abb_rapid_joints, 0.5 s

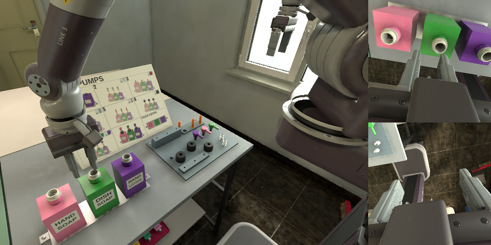R joints 17 4 17 119 0 40 -16, 348 -275 362, 0 -1 -100, 0 -100 1, 94. L joints 39 47 28 70 -1 35 -39, 420 486 168, 0 2 -100, -1 -100 -2, 31. Torso joints 860. Base. Camera 35 536 519, 59 -59 -55, -68 -73 5
T_ROB_R: MoveAbsJ [16.6,3.6,17.0,119.1,-0.4,40.2,-16.2], vmax, fine, tool0;
T_ROB_R: g_MoveTo 94.0;
T_ROB_L: MoveAbsJ [39.3,46.7,27.7,70.1,-0.9,34.6,-39.1], vmax, fine, tool0;
T_ROB_L: g_MoveTo 30.5;
Set_torso [859.7];
Set_base [0.0,0.0,0.0];

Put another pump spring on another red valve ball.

T_ROB_R: MoveAbsJ [16.6,3.6,17.0,119.1,-0.4,40.1,-16.3], vmax, fine, tool0;
T_ROB_L: MoveAbsJ [24.3,33.2,38.5,88.1,-1.2,19.9,-23.7], vmax, fine, tool0;
Set_base [-0.2,0.0,0.0];
